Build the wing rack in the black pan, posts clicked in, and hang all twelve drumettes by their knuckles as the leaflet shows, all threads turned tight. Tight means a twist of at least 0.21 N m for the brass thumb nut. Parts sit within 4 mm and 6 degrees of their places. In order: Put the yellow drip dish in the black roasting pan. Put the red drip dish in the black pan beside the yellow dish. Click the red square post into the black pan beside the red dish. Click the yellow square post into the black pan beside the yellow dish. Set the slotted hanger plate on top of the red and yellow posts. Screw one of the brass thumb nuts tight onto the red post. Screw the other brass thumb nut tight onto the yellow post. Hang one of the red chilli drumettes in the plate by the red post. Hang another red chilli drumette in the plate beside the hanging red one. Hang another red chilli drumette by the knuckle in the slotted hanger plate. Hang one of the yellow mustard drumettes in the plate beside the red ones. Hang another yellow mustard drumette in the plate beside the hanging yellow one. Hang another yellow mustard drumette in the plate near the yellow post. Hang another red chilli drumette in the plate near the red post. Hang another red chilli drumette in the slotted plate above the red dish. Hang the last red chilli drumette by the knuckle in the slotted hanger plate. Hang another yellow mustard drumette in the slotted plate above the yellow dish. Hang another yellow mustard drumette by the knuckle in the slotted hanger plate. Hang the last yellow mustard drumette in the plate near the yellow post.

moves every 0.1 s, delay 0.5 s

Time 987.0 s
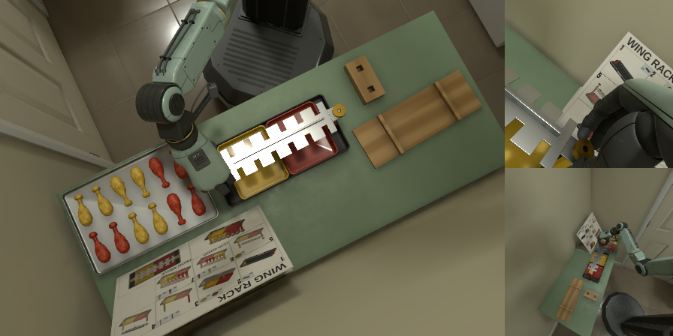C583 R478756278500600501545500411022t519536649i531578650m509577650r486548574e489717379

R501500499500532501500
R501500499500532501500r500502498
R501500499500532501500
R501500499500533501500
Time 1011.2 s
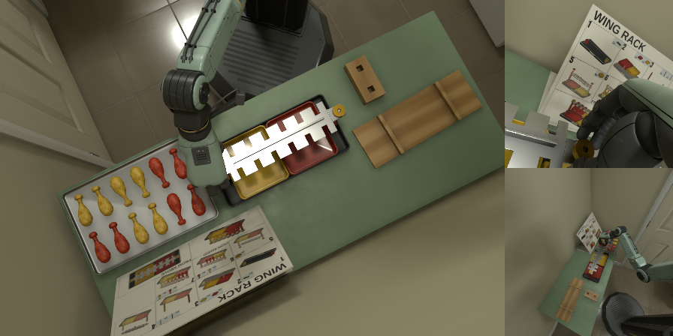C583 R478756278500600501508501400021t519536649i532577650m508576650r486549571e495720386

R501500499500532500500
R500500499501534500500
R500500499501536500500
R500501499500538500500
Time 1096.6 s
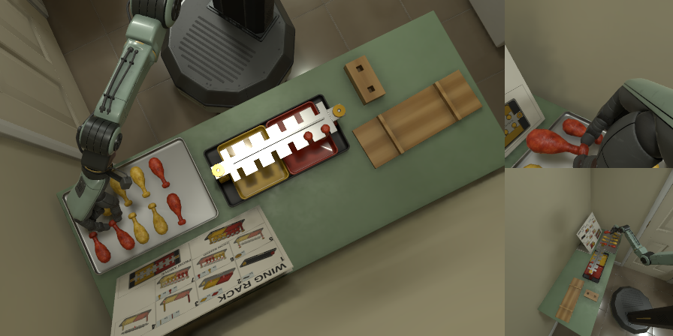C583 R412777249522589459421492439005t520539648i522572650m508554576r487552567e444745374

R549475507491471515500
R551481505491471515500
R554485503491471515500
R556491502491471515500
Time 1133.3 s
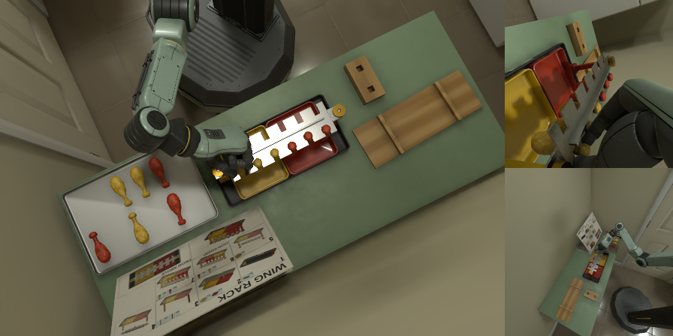C583 R491757279528580447588500547006t520538649i521573650m508554576r487552568e455744369

R500500501t500497500i500504500
R499491503t500496500i499507500m500499503r500499504
R497479505i499507500m500499505r500497507
R494472506501503499500i500502500m500497507r500497509
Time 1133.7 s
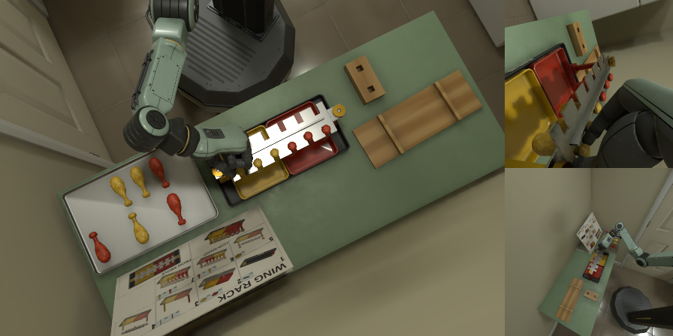C583 R491757279528580447588500547009t520536649i521575650m508554575r487552567e455744369

R492474506503507498500t500499500i500499500m500499508r500498508
R487482504506514497500m500501505
R483489502509522495500m500501505r500500503
R481494501511527494500
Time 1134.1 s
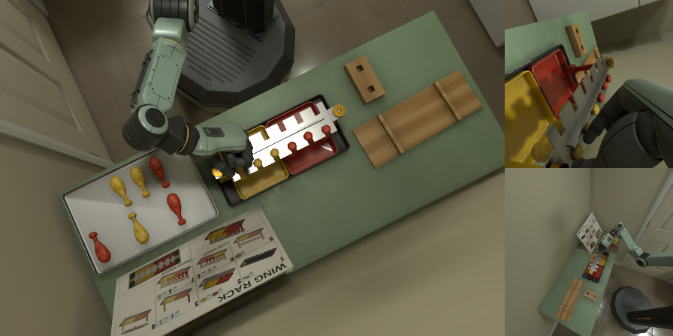C583 R491755280528580447588500547014t520534649i520580650m508553577r487551569e455744369

R479497500512530494500
R480499500511531494500m500501502
R480502499511532494500
R481505498510532495500
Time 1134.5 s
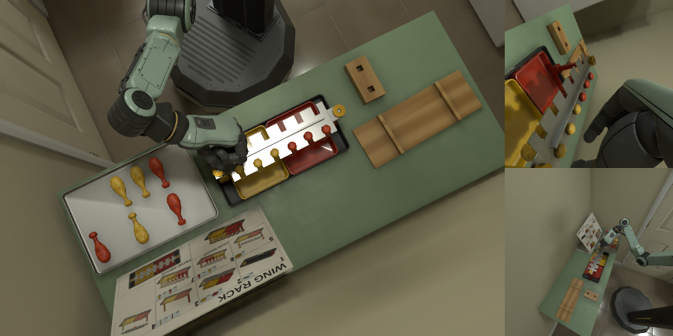C583 R486745282523582448595494532015t520532649i520580650m508552585r487548578e453743369

R482508498509532495500
R483511497509533496500
R484514496509533497500
R485517495508533498500
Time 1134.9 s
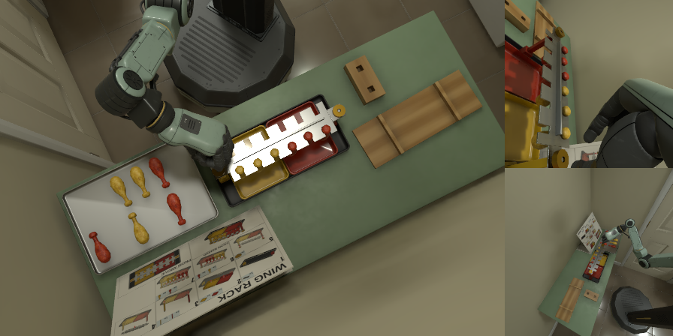C583 R476744282508590457597483485015t520532649i520580650m508552588r487548579e451747375

R486521495507533499500
R487523494507533500500
R487524494506533501500
R487524494506533502500
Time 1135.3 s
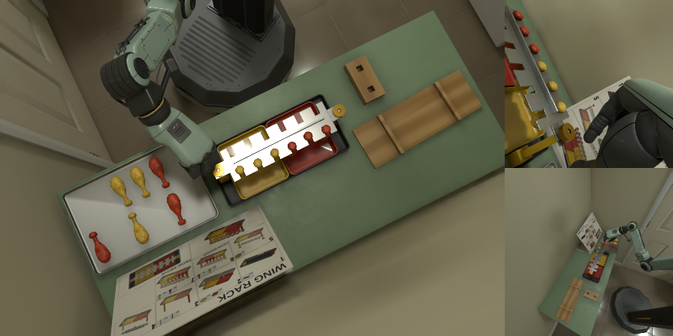C583 R468749282497595470576483438015t520532649i520580650m508553589r487548579e452750381

R486523494506534502500
R486523495506534503500
R486522496506533504500
R485521496506533505500
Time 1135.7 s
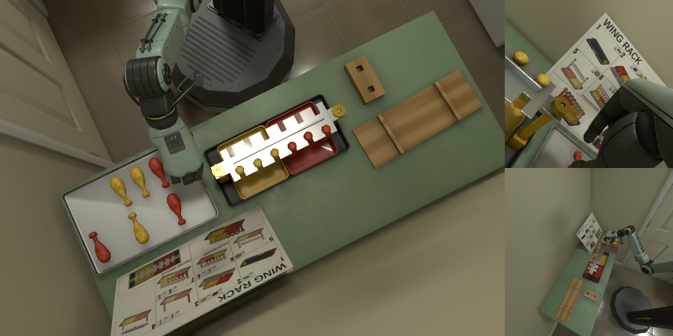C583 R461758280488598485536491407015t520532649i520580650m508553589r487548579e456752385

R485521497506533506500
R485521498506533507500
R484519498506532507500
R485517498506530507500
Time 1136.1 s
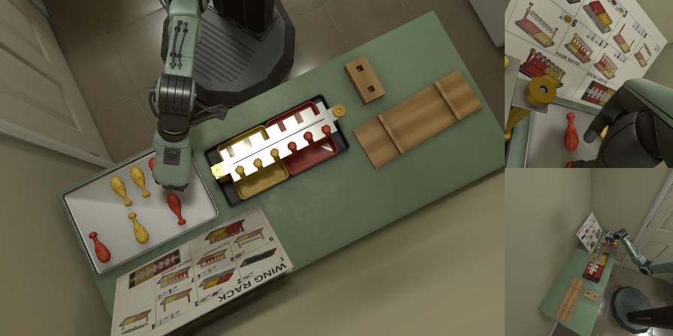C583 R454768278482598503485500401015t520532649i520580650m508553589r487548579e460751384

R486515499506528507500
R489511499505522506500
R492507499503514504500
R496504500502507502500
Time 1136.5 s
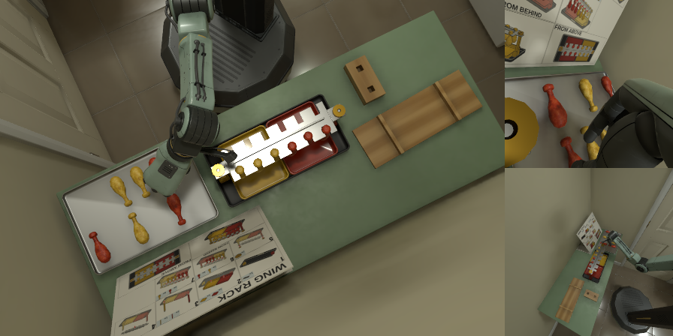C583 R447777278480596521439505421015t520532649i520580650m508553589r487548579e464747375

hold
hold
R500500501
R500501500
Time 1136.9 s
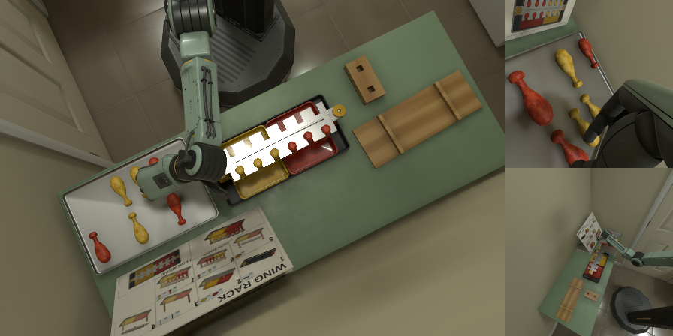C583 R441783278483592535414503450015t520532649i520580650m508553589r487548579e466738362

R500505496
R501510491
R501515487
R501517485
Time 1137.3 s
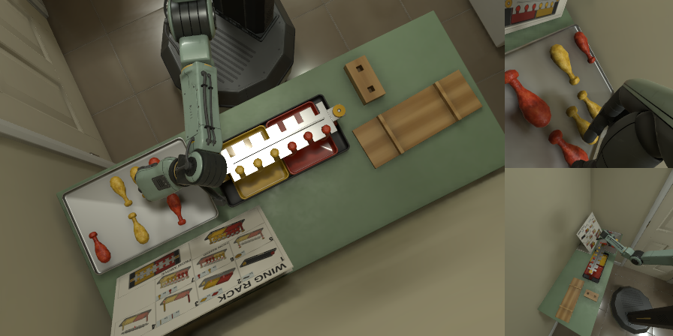C583 R441783278483591537412503453015t520532649i520580650m508553589r487548579e466736359

R500518489
R500515494
R500509499
hold
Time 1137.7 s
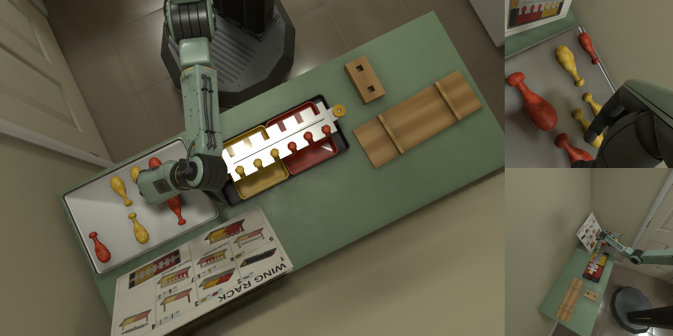C583 R441787275483591537412503453015t520532649i520580650m508553589r487548579e466735358

hold
hold
R500500499499500500500t499504500i500496500
Rt500506500i501494500
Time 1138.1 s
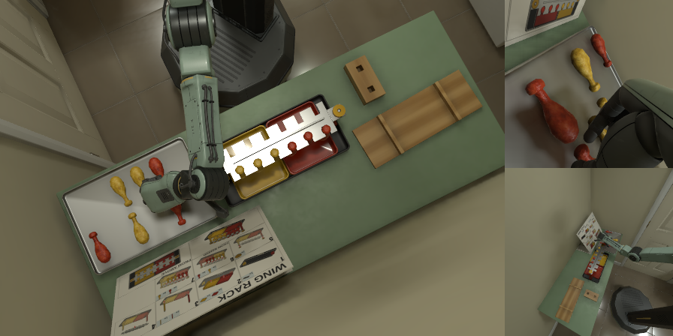C583 R441794271483591538412503453015t520532649i520580650m508553589r487548579e466730353

Ri501494500
Rt500505500i501494500
Rt500503499i500496499
Rt500509497i501491497m500499498r500500498
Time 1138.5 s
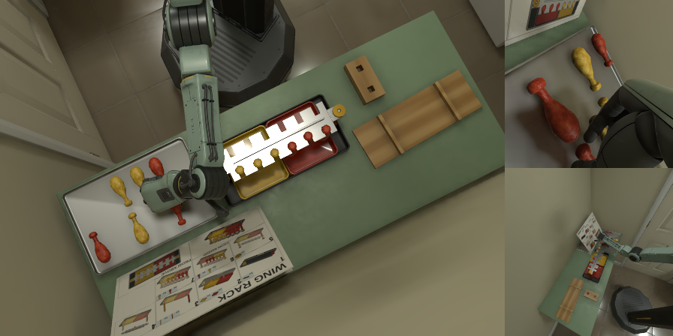C583 R441794271483591537412503453015t520532649i520580650m508553589r487548579e466731353

Rt501515495i502485495m500500496r500500496
Rt502518494i503484494
Ri503483494m500500496r500500496
R500498500t502517495m500500496r500500497
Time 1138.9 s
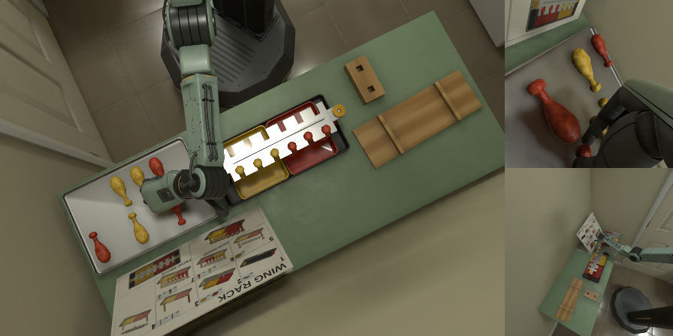C583 R441794271483592536412502453007t520537649i521574651m508553589r487548579e466731353

R500489500t502517495i503483494m500500496r500500497
R500479500m500500496r500501497
R500476501501500500500t502518495i502482494m500500496r500501497
R500479501r500501497
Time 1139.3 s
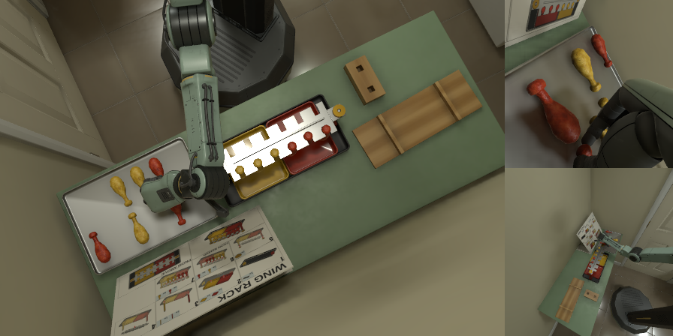C583 R441794271483592536412502453004t519539648i521573650m508553585r487548576e466731353

R500487500t503518494m500500497r500501497
hold
Rm500501498r500502499
hold
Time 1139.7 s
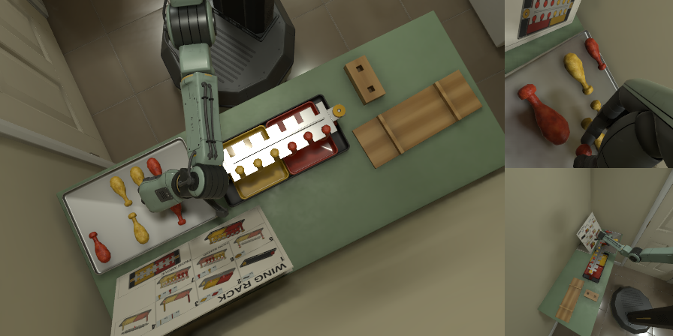C583 R441788271483592536412502453004t519539648i522572650m508553580r487549571e466731354

R500499501
R503498504497500499500
R508497507495500498500
R513495513492500497500
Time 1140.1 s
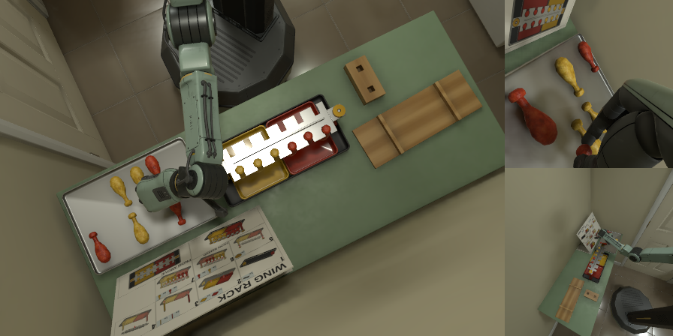C583 R441783271483591537412503453004t519540648i521573650m509553577r487550568e466731354

R517493517489500495500
R520492521487501494500
R522491523486501494500
R524491524485501493500
R528491526483501492500
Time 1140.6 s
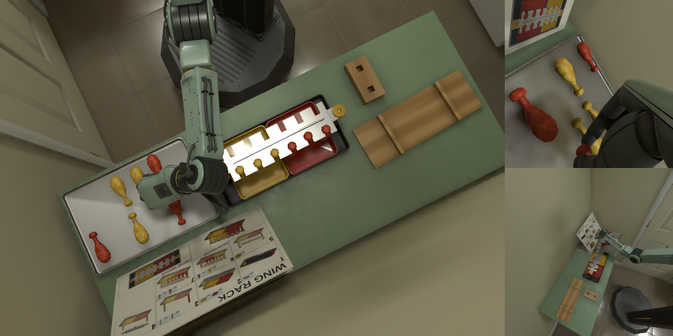C583 R443783273484593533412502453005t519540648i521573650m509554576r487552568e467734357

R531490528482501491500
R534490531480500490500
R539489534477501489500
R544489536476501488500
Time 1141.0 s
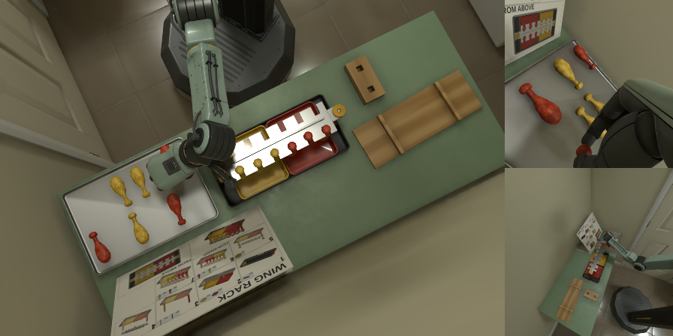C583 R452779280492599514412500453005t519540648i521573650m509554576r487552568e467745372

R547490534476501488500
R548491531476501488500
R547492528478500489500
R546492526480500489500
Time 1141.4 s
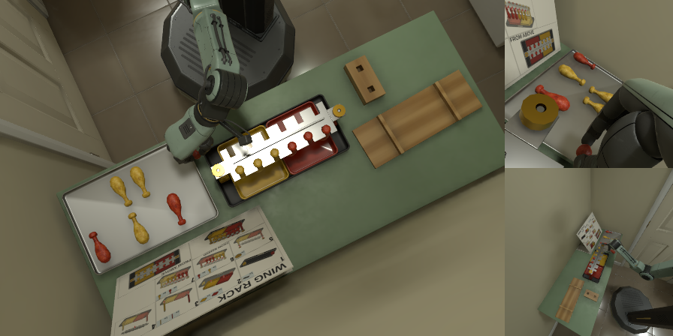C583 R465775291506599486411498454004t519540648i521573650m509554576r487552568e467755393

R545492525481500489500
R545493524481500490500
R546493523481500490500
R548492523481500490500
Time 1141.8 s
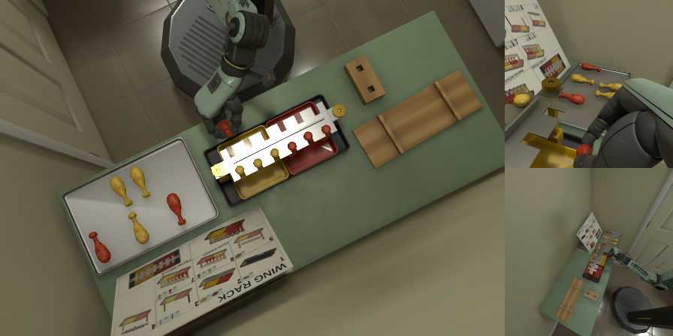C583 R486769305521584451410497457004t519540648i521573650m509554576r487552568e462760418

R547492521482499490500
R543492518484499491500
R534495507489499494500
R525499494494499497500
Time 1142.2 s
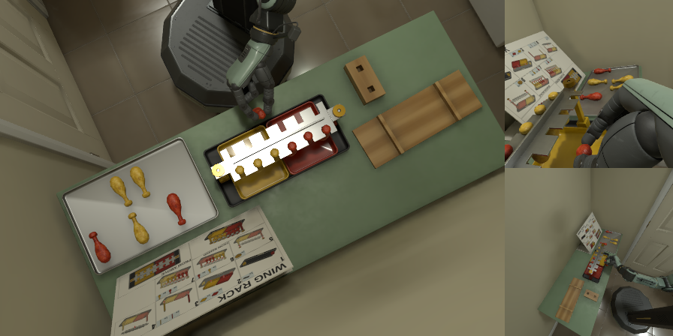C583 R506764315531562428409497458004t519540648i521573650m509554576r487552568e455760428

R517501485497500498500
R511501483
R508501484
R508500485
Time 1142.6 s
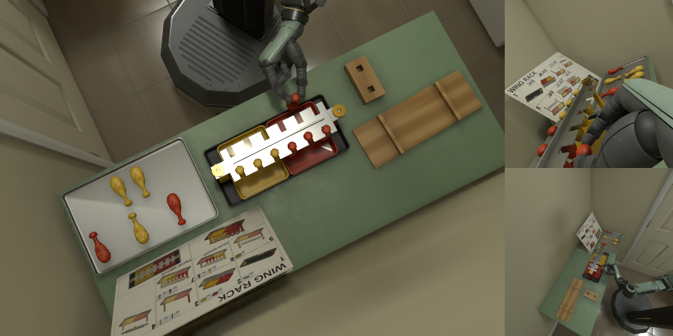C583 R525759324538536415409499459004t519540648i521573650m509554576r487552568e456760426

R505500490
hold
R500500500
hold
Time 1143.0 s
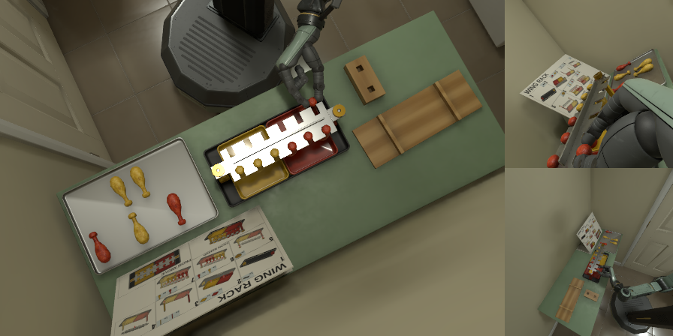C583 R534759319539529412409500459004t519540648i521573650m509554576r487552568e464760422

Rt503516495i503483494r500500499
Rt501507498i501492498
R500501500t500499500i500501500r500500501
R500501500r500500501
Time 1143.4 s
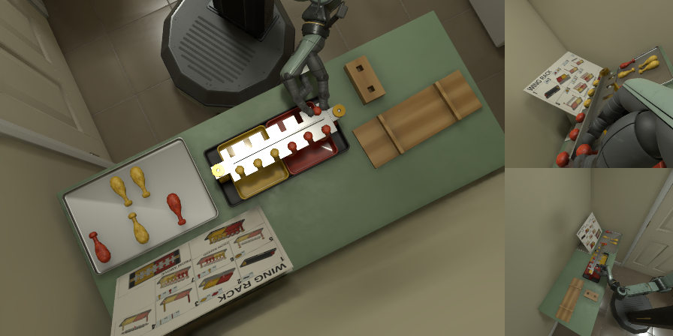C583 R536759315539529413409500459004t519540648i521573650m509554576r487552568e467759420

hold
Rt500499500i500500499
Rt500498500i500501500
R499493503t499495500i499505500m500499502r500499501
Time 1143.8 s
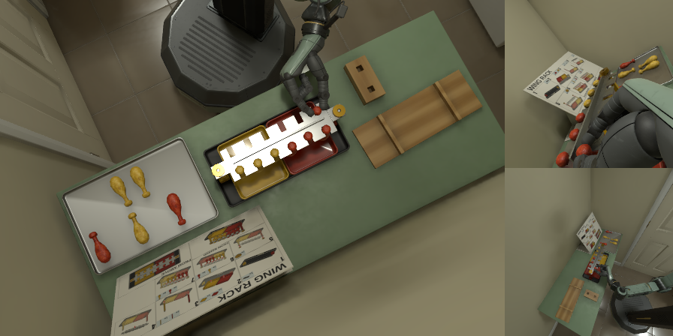C583 R536759315539529413409500459005t519539648i521573650m509554576r487552567e467759420

R496483508t499494500m500501505r500498505
R491478507501500501500t500497500m500499508r500499506
R486478500503500502500m499499504r500499507
R478482484507501504500m499497506r500499506
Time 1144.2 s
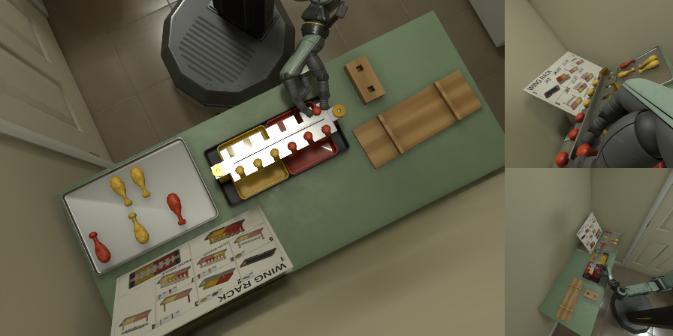C583 R536759315539529413409500459008t520537648i521575650m509554576r487552568e467759420

R469486468512501506500i500499500m499500506r500498505
R462490458515501507500r500499503
R459492454516502508500m500501503
R459494451517502509500
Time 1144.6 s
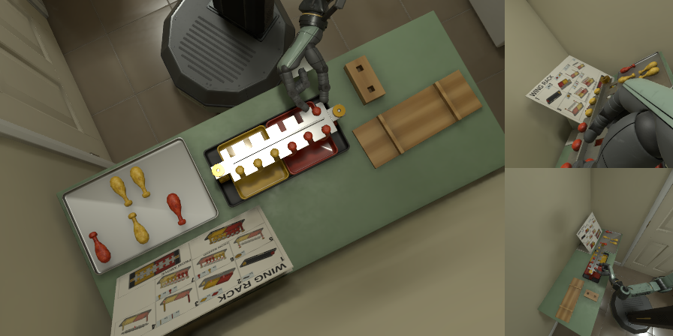C583 R533752317539531413409499459015t519532648i520580650m509553582r487550574e465760421

R459497449517501509500
R459502447518501508500
R460506446519502508500
R459510447519502509500
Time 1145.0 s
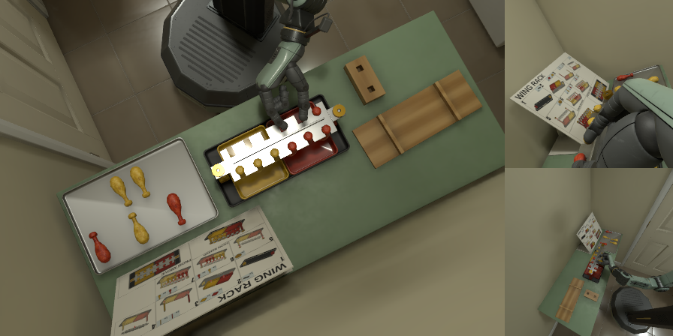C583 R519747303534550421409499460014t519533648i520580650m508552588r487548579e468759417

R458515450520501509500
R457521457521501508500
R457526465520501507500
R457530473520501507500
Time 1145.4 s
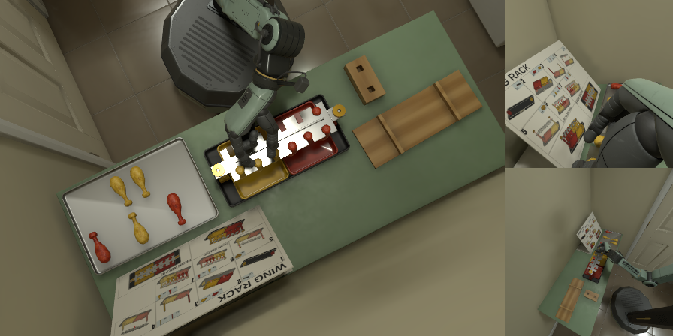C583 R501748281526573437408498460014t519533648i520580650m508552589r487548580e475755399

R459533481519501507500
R461534485518501507500
R463534490516501506500
R465534493515501505500
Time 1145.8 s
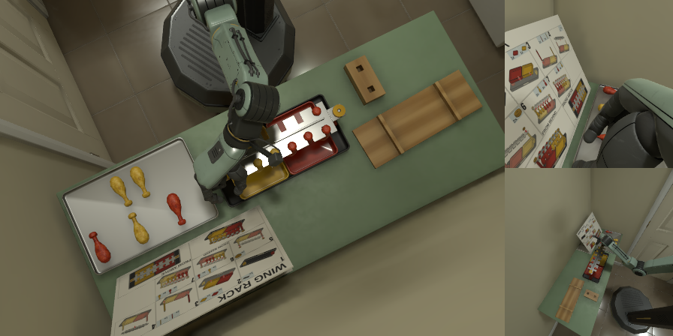C583 R482756262515591462408499461014t519533648i520580650m508552589r487548580e476745375

R471530497513500505500
R478522499509500504500
R487513500505500502500
R495505500
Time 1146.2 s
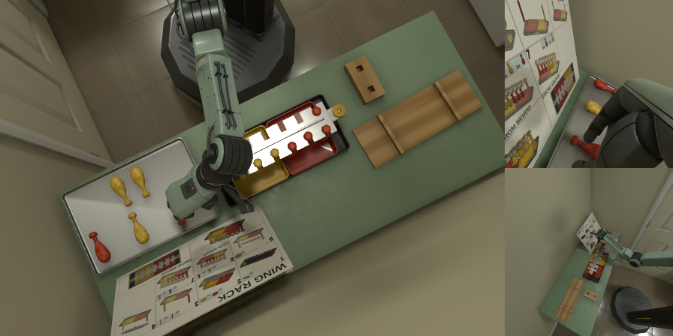C583 R464771255506599489408501461014t519533648i520580650m508552589r487548580e472736360

hold
hold
R500506495
R500512489
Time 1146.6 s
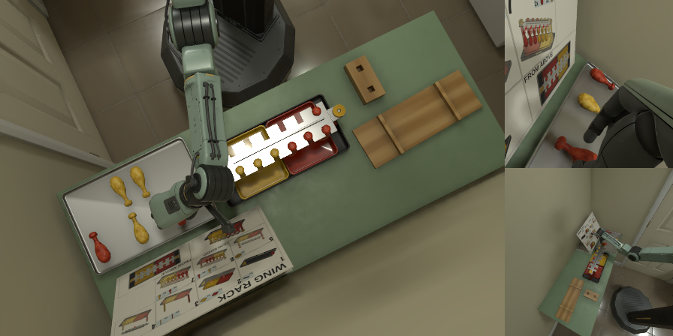C583 R452783254500600507408503462014t519533648i520580650m508552589r487548580e468729352

R499515485
R499517485
R499517491
R500514496
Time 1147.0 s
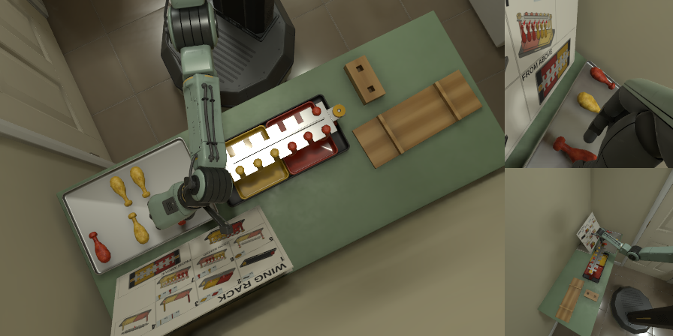C583 R452784254500600507408503462014t519533648i520580650m508552589r487548580e468728351

R500508499
hold
hold
hold
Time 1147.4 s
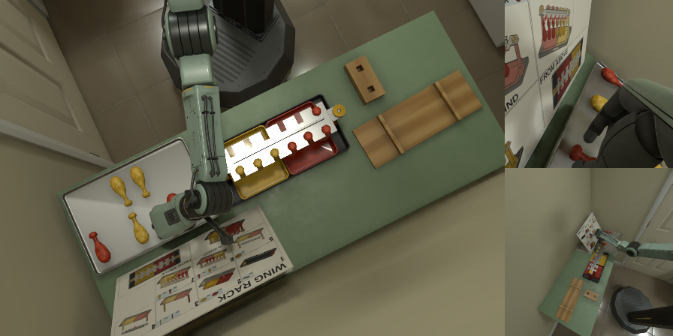C583 R452791248500600508408503462014t519533648i520580650m508552589r487548580e468721345

Rt500503500i500495500
R500501500t500504500i501494500
Rt500504500i501494500
Rt500504500i501494500
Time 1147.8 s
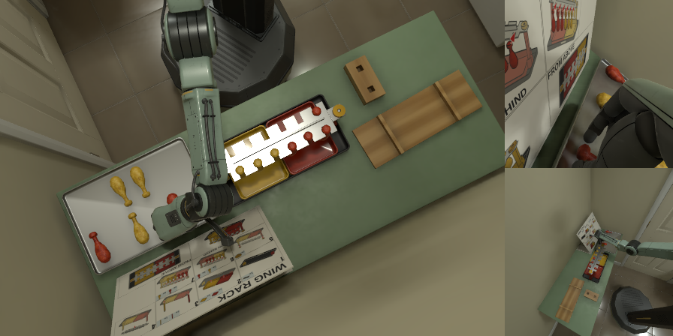C583 R452794247500600507408502462014t519533648i520580650m508552589r487548580e468718343

Rt500499500i500498499
Rt501506498i501492497m500500499r500500499
Rt501514496i502486495m500500496r500500496
Rt502520494i503483494
Rm500500496r500500496
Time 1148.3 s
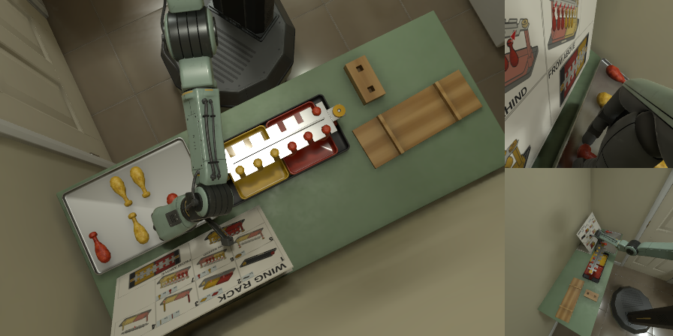C583 R452794247500600507408503462009t520536649i521575651m508552589r487548580e468718343

R500498500i503483494m500500496r500500497
R500489501t502517495m500500496r500500497
R500480501m500500496r500501497
R500476500
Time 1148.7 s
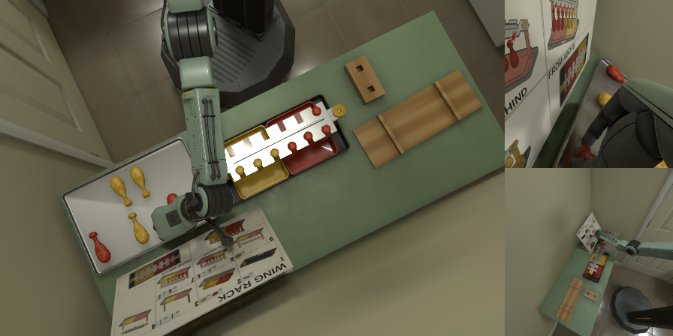C583 R452794247500600507408502462007t520536648i521572650m508552588r487548578e468718343

R500478500m500500496r500501497
R500487500
Rm500501497r500501497
hold
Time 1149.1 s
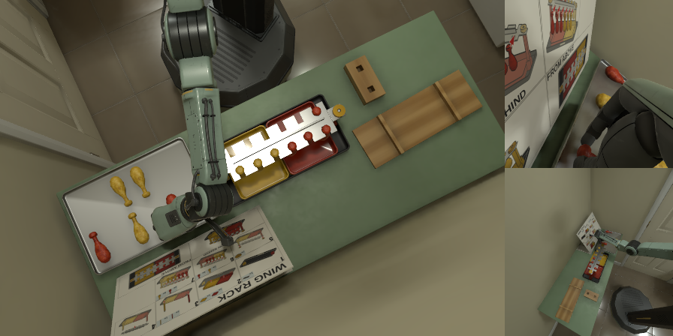C583 R452792247500600507408503462005t519538648i522571650m508553582r487548573e468719343

hold
R499498503498500500500t503517495m500501499r500501499
R499497507495500500500
R499497511493500500500
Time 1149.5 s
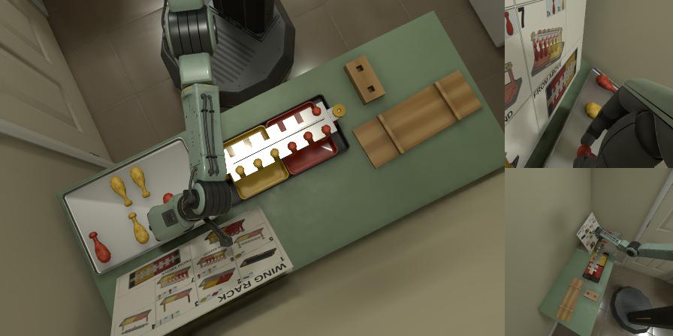C583 R452784247500600507408503462005t519538648i522571650m508553578r487550570e468721344

R499496514491499500500
R500495517489499499500
R501495520487499499500
R501494522486500499500
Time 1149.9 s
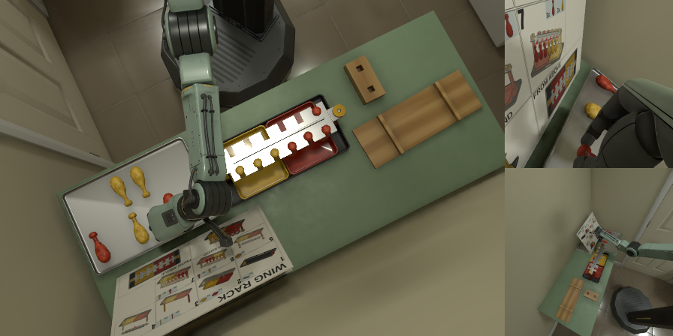C583 R452783248500600506408502462006t519538648i522571650m508554576r487551568e468722345

R503494525484499499500
R506493529482499499500
R507492532481499498500
R510491534481499497500
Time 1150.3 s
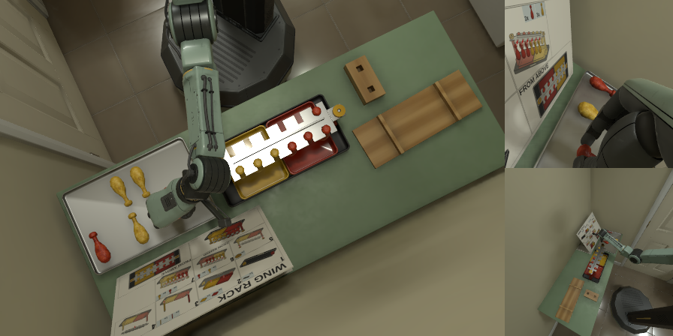C583 R451781253501600492408497461006t520538648i522571650m508555576r487551567e467735358

R516492537481499497500
R520492538481498497500
R526491541480498495500
R534490546480498494500
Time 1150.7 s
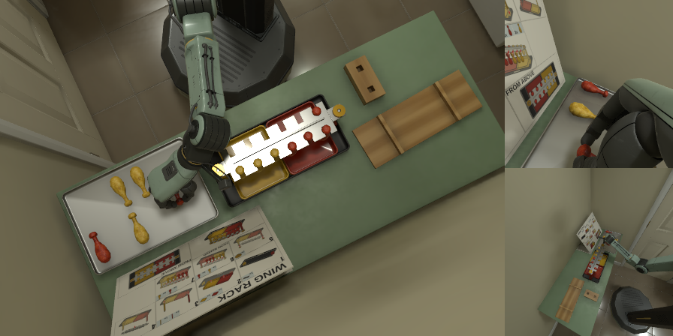C583 R453778263502595468408489461006t520538648i522571650m508555576r487551567e465749379

R541491547482497493500
R544491544483496492500
R546492540484496491500
R548493536485495490500
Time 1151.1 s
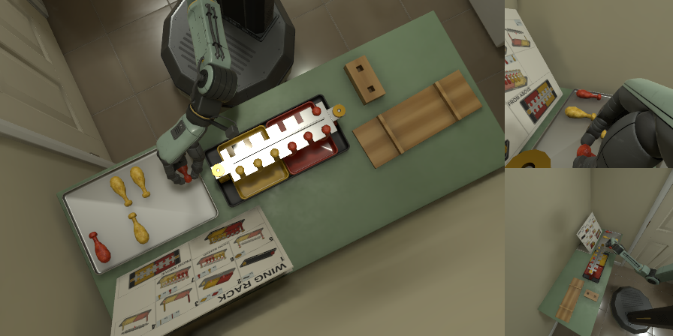C583 R459773278507582443409482464006t520538648i522571650m508555576r487551567e463758406

R549492532485494489500
R552492529484493487500
R555493527484492485500
R555493522484492484500
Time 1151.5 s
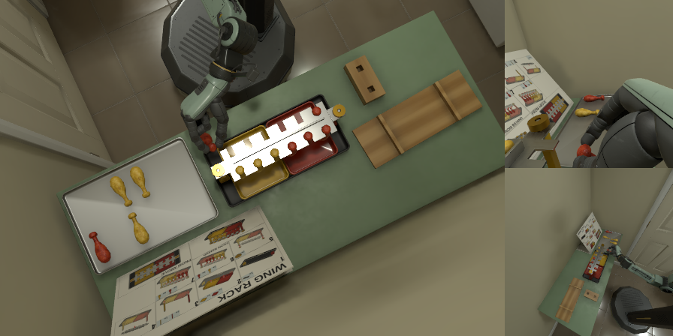C583 R476768297517561423408482465006t520538648i522571650m508555576r487551567e456760429

R550495515486492485500
R539498504490493489500
R528500493494495493500t504517495i502484495
R518501486
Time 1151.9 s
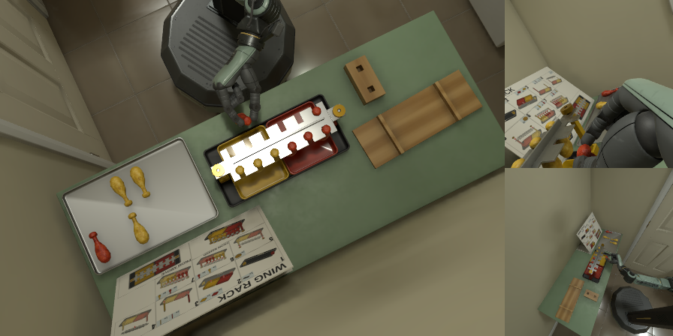C583 R498763311531538413408488462006t520538648i522571650m508555576r487551567e448759435

R511501483
R509500483
R507500486
R504500493
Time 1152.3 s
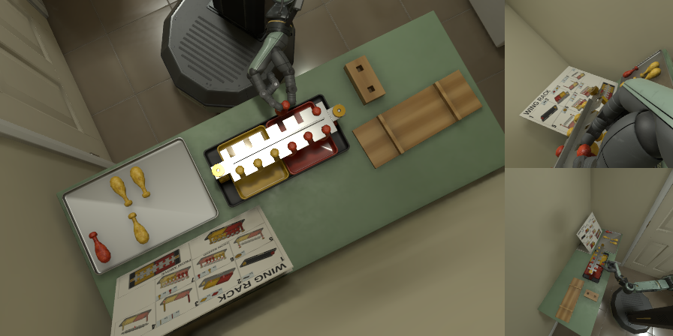C583 R519759318545512411411498455006t520538648i522571650m508555576r487551567e449759431

hold
hold
hold
Rt501511497i501489496
